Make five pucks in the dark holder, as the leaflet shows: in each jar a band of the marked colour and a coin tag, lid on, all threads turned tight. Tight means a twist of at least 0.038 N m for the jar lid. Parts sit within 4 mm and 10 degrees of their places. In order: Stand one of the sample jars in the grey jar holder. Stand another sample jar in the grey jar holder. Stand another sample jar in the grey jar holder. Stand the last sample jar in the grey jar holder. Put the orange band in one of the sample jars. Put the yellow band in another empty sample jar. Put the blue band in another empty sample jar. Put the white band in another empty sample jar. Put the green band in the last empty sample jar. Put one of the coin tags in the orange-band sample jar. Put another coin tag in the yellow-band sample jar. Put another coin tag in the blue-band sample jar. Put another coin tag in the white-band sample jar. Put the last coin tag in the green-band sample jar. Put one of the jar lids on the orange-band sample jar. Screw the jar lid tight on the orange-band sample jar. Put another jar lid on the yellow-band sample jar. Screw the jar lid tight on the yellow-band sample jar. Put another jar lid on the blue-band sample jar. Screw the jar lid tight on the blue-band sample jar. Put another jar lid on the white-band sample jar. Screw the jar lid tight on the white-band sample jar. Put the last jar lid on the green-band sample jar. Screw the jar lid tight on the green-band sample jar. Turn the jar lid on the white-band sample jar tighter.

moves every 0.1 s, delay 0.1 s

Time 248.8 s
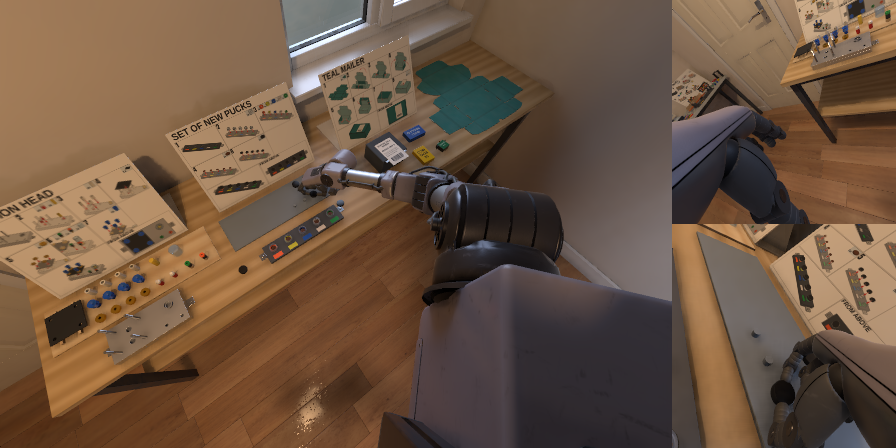C564 R480719388500600500403500525011t515527607i522564609m505543564r488541557l473538552e559636335 L443673168500600500597500475096t515512623i526395624m505394625r484394622l460398603e540646136

hold
R501499499m500501500r500501500l500501499
R500495499
R495488492500492501500
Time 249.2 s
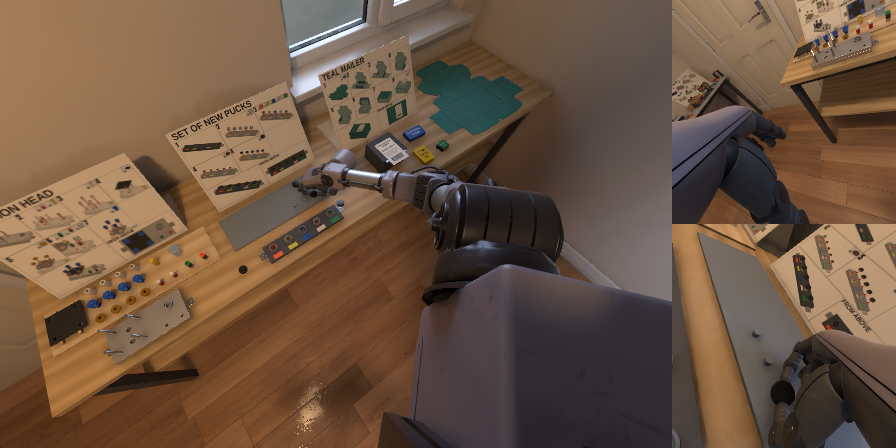C564 R480719388500600500403500525012t515527608i522564609m505545563r488542556l472540551e559636335 L443673168500600500597500475096t515512623i526395624m505394625r484394622l460398603e540646136

R489481483500482502500
R483480472500472503500
R479484463500464504500
R475488458501459505500
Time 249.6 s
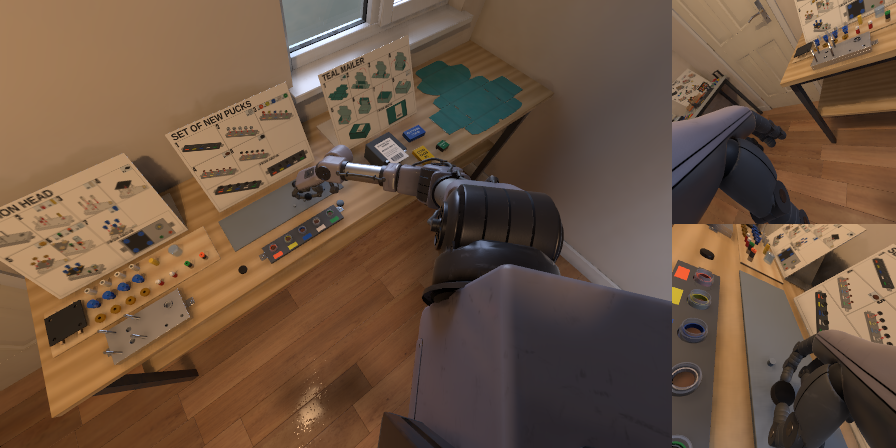C564 R475712378497600500400497493012t515527608i522564609m505545563r488543556l472540551e561633338 L443673168500600500597500475096t515512623i526395624m505394625r484394622l460398603e540646136

R474492458502458506500
R475495458502459506500
R475498458503459506500
R474499457504459505500
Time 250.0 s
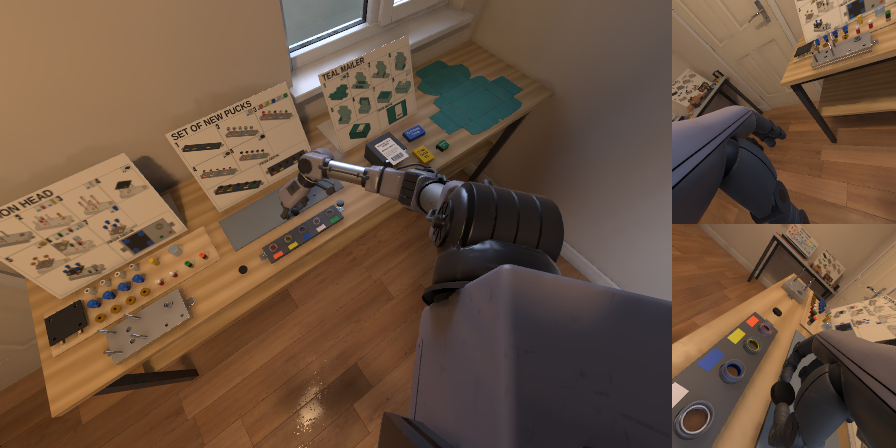C564 R463709360488599500424491436012t515527608i522564609m505545563r488543556l472540551e551636336 L443673168500600500597500475096t515512623i526395624m505394625r484394622l460398603e540646136

R474499457505459505500
R474500457506459505500
R475500458507459505500
R478499464506466504500
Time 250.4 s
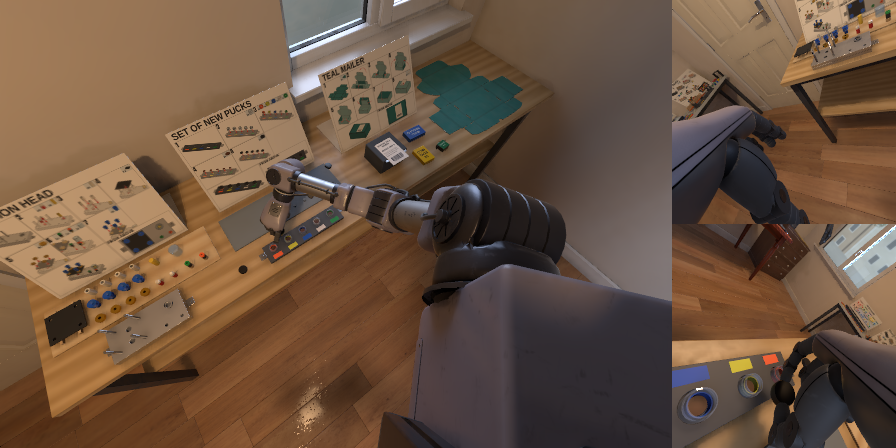C564 R452709342480598499476494403012t515527608i522564609m505545563r488543556l472540551e532643327 L443673168500600500597500475096t515512623i526395624m505394625r484394622l460398603e540646136

R483499472505474503500
R491500484504484502500
hold
hold
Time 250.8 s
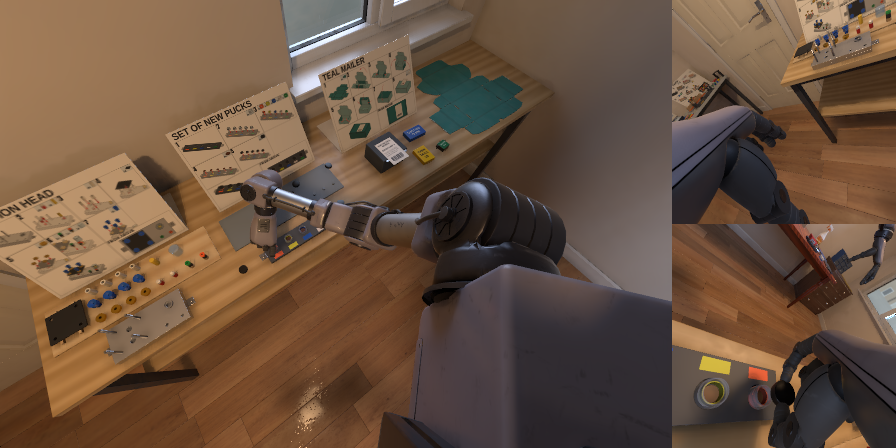C564 R446709331475597498509500400012t515527608i522564609m505545563r488543556l472540551e519645317 L443673168500600500597500475096t515512623i526395624m505394625r484394622l460398603e540646136

hold
R504508500
R509515501
R507514501
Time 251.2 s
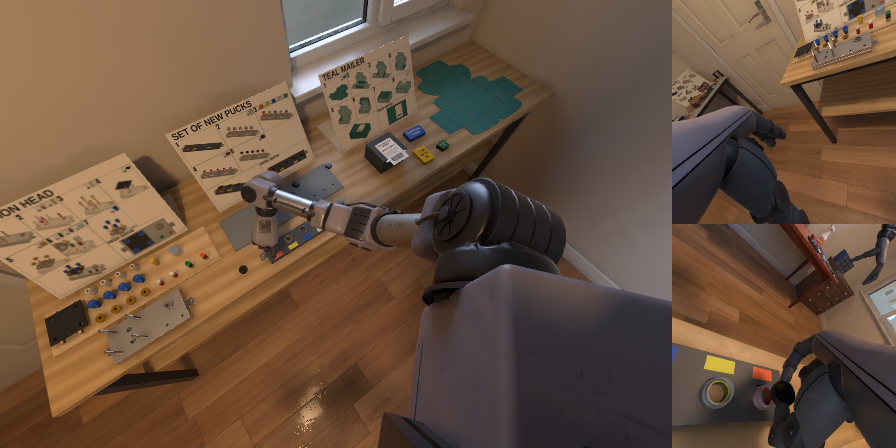C564 R447711332476597498509500400012t515527608i522564609m505545563r488543556l472540551e519645316 L443673168500600500597500475096t515512623i526395624m505394625r484394622l460398603e540646136

R502508501
R497505500
R496504499500500499500
R496503499501500493500
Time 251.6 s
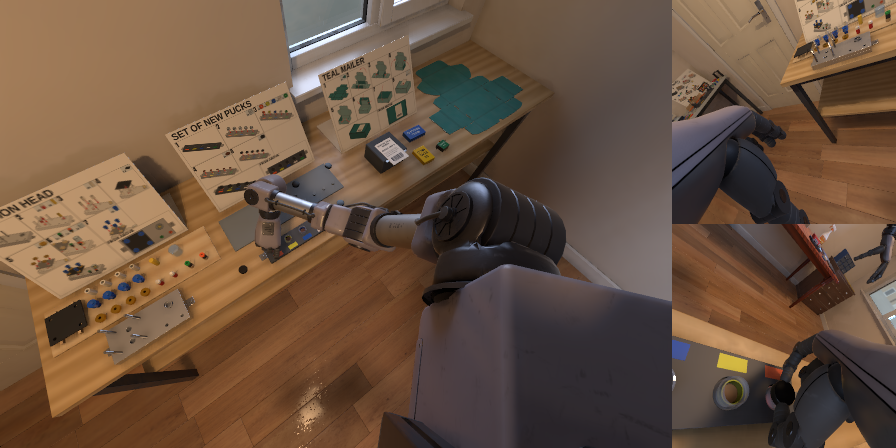C564 R448715332476597498509500400012t515527608i522564609m505545563r488543556l472540551e519645316 L443673168500600500597500475096t515512623i526395624m505394625r484394622l460398603e540646136

R497502500501500487500
R498501500501500485500t503508497
R500502499502500485500
R500501499502499490500
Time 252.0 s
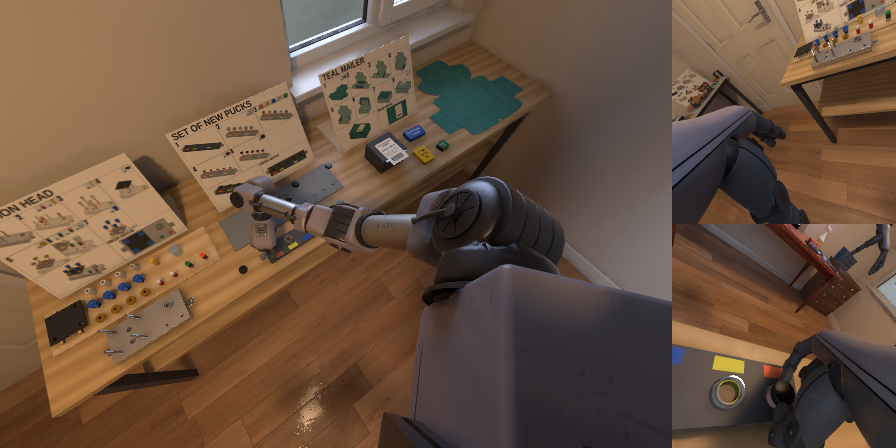C564 R448716332494600499509500400012t516527608i522564609m505545563r488543556l472540551e508642314 L443673168500600500597500475096t515512623i526395624m505394625r484394622l460398603e540646136

hold
hold
R501501500
Rt501506498i500494498
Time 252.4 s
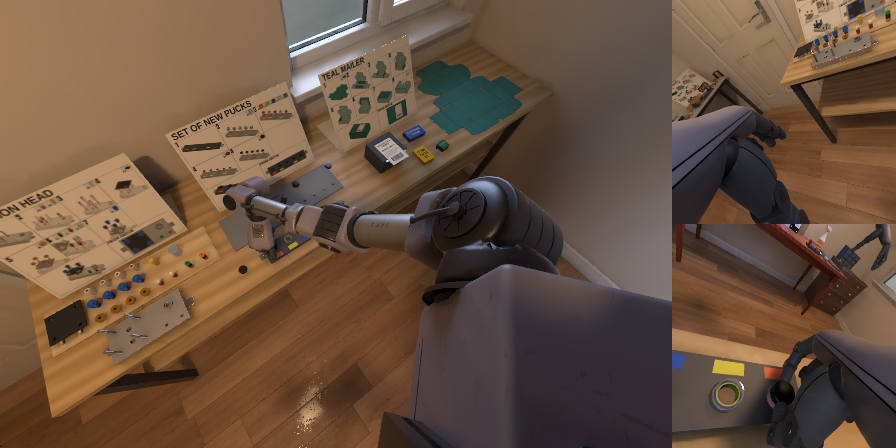C564 R448716332500600500510500400012t516527608i522564609m505545563r488543556l472540551e502639313 L443673168500600500597500475096t515512623i526395624m505394625r484394622l460398603e540646136

Rt500502500i500498500
Rt500499500i500501500
hold
Rt500499500
